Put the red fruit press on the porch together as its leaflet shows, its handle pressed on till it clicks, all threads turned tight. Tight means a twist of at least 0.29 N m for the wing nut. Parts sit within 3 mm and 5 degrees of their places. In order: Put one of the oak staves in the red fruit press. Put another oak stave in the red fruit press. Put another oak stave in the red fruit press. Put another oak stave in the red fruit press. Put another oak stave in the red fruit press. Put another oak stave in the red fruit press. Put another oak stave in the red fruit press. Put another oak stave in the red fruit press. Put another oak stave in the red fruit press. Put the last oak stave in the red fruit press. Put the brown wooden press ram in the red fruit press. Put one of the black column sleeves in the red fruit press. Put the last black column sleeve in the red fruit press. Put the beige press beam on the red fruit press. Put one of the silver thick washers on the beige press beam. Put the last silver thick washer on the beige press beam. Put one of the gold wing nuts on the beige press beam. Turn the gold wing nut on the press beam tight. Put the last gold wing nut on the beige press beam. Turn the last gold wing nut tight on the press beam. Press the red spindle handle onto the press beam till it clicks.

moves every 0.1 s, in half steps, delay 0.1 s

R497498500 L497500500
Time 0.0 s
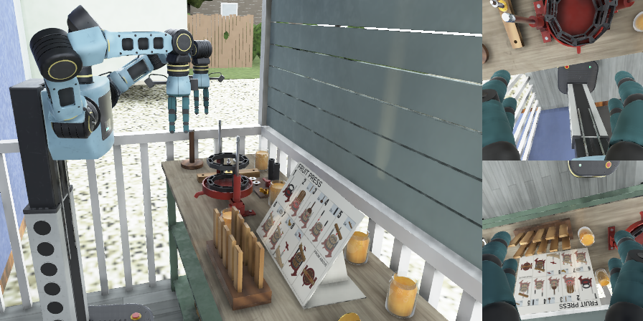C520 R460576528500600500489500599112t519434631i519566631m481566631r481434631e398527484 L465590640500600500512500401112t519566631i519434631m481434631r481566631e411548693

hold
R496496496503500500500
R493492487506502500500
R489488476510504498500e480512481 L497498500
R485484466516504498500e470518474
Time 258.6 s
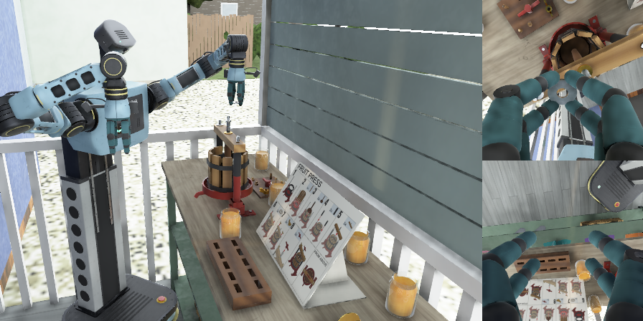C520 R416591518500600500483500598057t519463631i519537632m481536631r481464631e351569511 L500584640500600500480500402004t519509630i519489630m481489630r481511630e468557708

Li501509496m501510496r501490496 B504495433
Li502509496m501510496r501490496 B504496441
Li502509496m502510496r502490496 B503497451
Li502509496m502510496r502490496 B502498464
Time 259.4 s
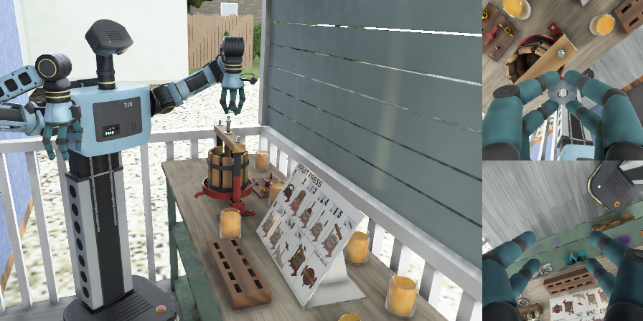C520 R387591507500600500507500600057t519463631i519537632m481536631r481464631e318569517 L497584605500600500457500410004t519509630i519489630m481489630r481511630e484557675

Li502509496m502510496r502490496
Li502509496m502510496r502490496
Li502509496m502510496r502490496
Li502509496m502510496r502490496
Li502509496m502510496r502490495
Li502509496m502510496r502490495
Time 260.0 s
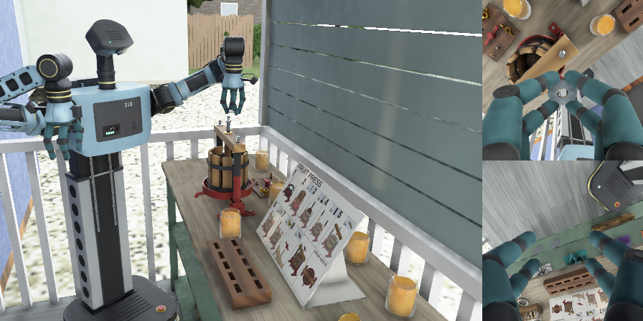C520 R387591507500600500507500600057t519463631i519537632m481536631r481464631e318569517 L497584605500600500457500410004t519509630i519489630m481489630r481511630e484557675

Li502509496m502510496r502490495
Li502509496m502510496r502490496
Li502509496m502510496r502490496
L499500501i502509496m502510496r502490496
L503518500i502509496m502510496r502490496
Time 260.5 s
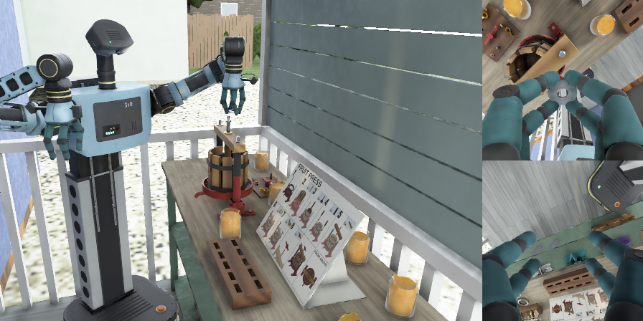C520 R387591507500600500507500600057t519463631i519537632m481536631r481464631e318569517 L497584605500600500457500410004t519509630i519489630m481489630r481511630e484557675

L511540497i502509496m502510496r502490496
L520566494i502509496m502510496r502490496
L522582491i502509496m502510496r502490496
L521584492i502509496m502510496r502490496
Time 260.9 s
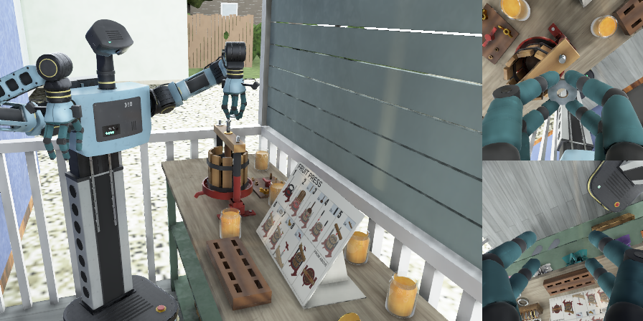C520 R387591507500600500507500600057t519463631i519537632m481536631r481464631e318569517 L499590604500600500457500410004t519509630i519489630m481489630r481511630e485560676

L514574497i503509496m502510496r502490496
L507548498i503509496m503510496r503490496
Li503509496m503510496r503490496
L499506501i503509496m503510496r503490496
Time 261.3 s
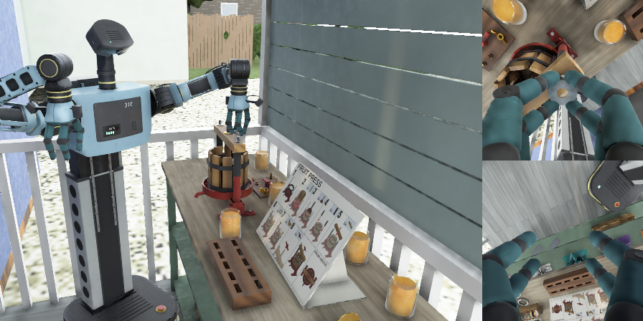C520 R387591507500600500507500600057t519463631i519537632m481536631r481464631e318569517 L502604603500600500457500410004t519509630i519489630m481489630r481511630e487565676

Li503509496m503510496r503490496
Li503509496m503510496r503490496
Li503509496m503510496r503490496
L499500501i503509496m503510496r503490496
L499502501i503509496m503510496r503490496
L499508501i503509496m503510496r503490496
L500514503i503509496m503510496r503490496
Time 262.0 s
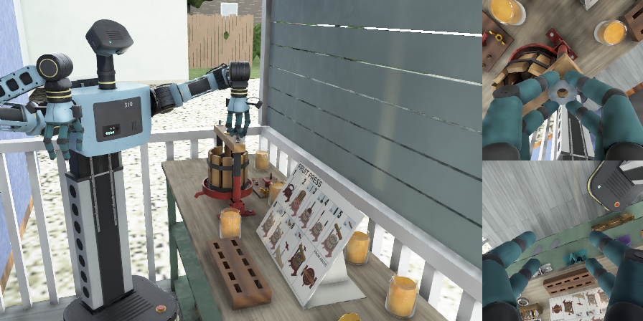C520 R387591507500600500507500600057t519463631i519537632m481536631r481464631e318569517 L502604603500600500457500410004t519509630i519489630m481489630r481511630e487565677

L500518503i503509496m503510496r503490496
L499520501i503509496m503510496r503490496
L499520501t498494498i503509496m503510496r503490496
L497518503i503509496m503510496r503490496
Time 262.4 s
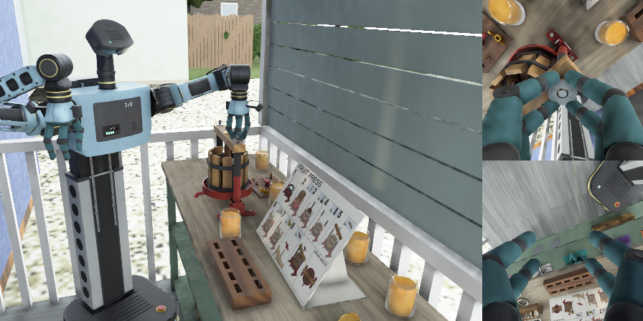C520 R387591507500600500507500600057t519463631i519537632m481536631r481464631e318569517 L502608603500600500457500410004t519509630i519489630m481489630r481511630e487567677

L497512503i503509496m503510496r503490496
Li503509496m503510496r503490496
L499502501i503509496m503510496r503490496
Li503509496m503510496r503490496
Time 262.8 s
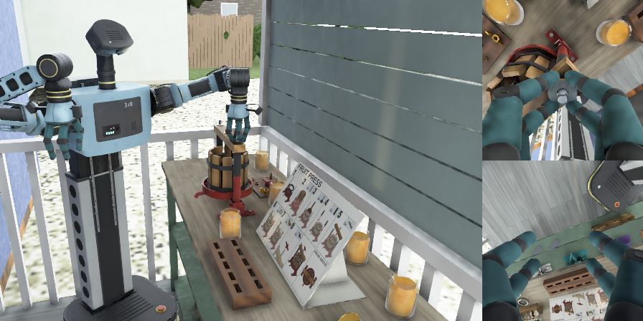C520 R387591507500600500507500600057t519463631i519537632m481536631r481464631e318569517 L502610603500600500457500410004t519509630i519489630m481489630r481511630e488567677

Li503509496m503510496r503490496
Lt499495498i503508497m503508497r503491497
Lt499498499i501503499m501504499r501496499
Lt500501500i500499500m500499500r500501500
Lt500503500i500497500m500497500r500503500
Lt500505500i500496500m500496500r500505500
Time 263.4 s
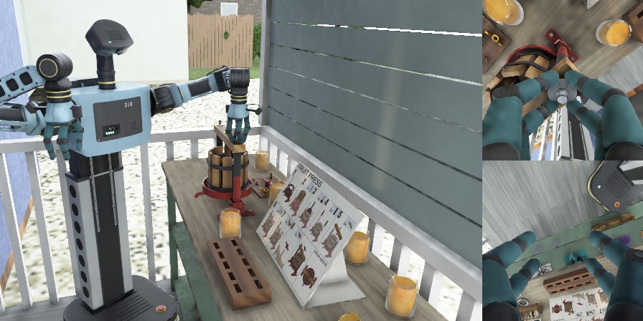C520 R387591507500600500507500600057t519463631i519537632m481536631r481464631e318569517 L502610603500600500457500410006t519510630i519488630m481487630r481512630e488567677

Lt499511500i500491500m500491500r500509500
Lt499512500i500490500m500490500r500510500
Lt499511501i500492501m500490501r500510501
Lt499508501i500498501r500503501
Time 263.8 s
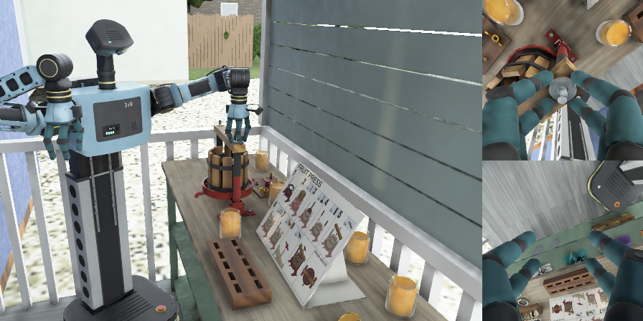C520 R387591507500600500507500600057t519463631i519537632m481536631r481464631e318569517 L502610603500600500457500410026t519521630i519479630m481479630r481521630e488567677

Lt500500501i500501501r500499501
Lt500497500i500502500r500497500
hold
hold
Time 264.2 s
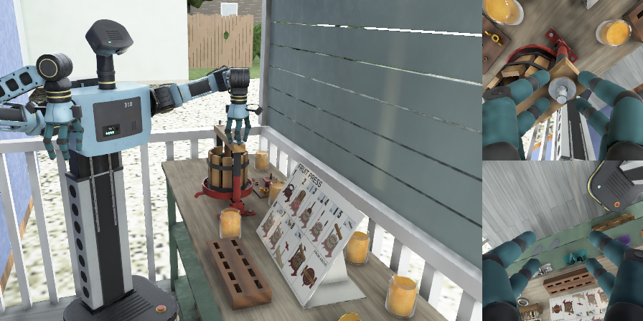C520 R387591507500600500507500600057t519463631i519537632m481536631r481464631e318569517 L502610603500600500457500410028t518522631i519478631m481476631r481522631e488567677

L500500503t500499500m500498501
L500498503t500497500i500503500m500500501r500497500
L500480503t500496500m500503501e496486496
L502456504i500503500m500504500r500497500
L515442522500488500500m500506500
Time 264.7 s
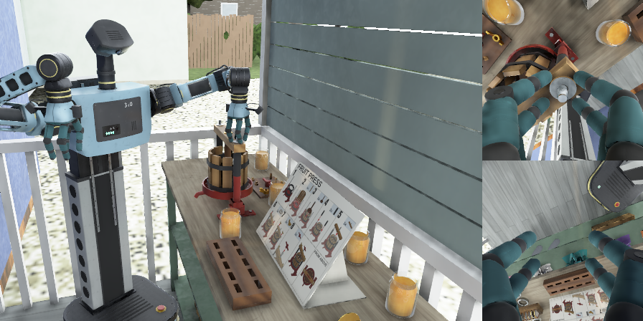C520 R387591507500600500507500600057t519463631i519537632m481536631r481464631e318569517 L502608603500600500457500410022t518519631i519481631m481477631r481519631e487567677

L534442546500474500500t500497500i500505499m500505499r500495499
L562470578500452500500t501500500i500501500m500503500r500499500
L583502601500434500500t500501500
L594530613500420500500i500498500
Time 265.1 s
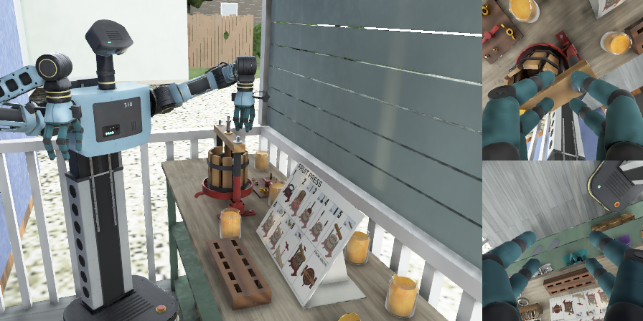C520 R387591507500600500507500600057t519463631i519537632m481536631r481464631e318569517 L511601614500600499480499402018t519517631i519483631m481482631r481517631e486566684

L595542615501410499500r500501500
L589550609501406499500i500499500e490530551
L584554604503404500500r500501500
L578558595501404499500
